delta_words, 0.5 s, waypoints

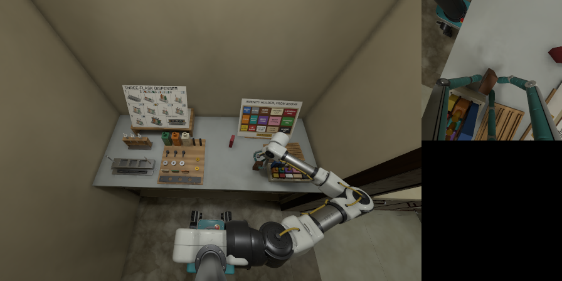R 319 1006 409, -10 100 1, 10 0 99, 37, tips 0 -34 200, 17 10 199, -18 10 200. Base. Camera 1100, 0 87 50, 100 1 0

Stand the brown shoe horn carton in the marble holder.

R left 2 up 12 tipnear 1 cw 2 tipright 5t500499500i500500500m501500499 B500501500
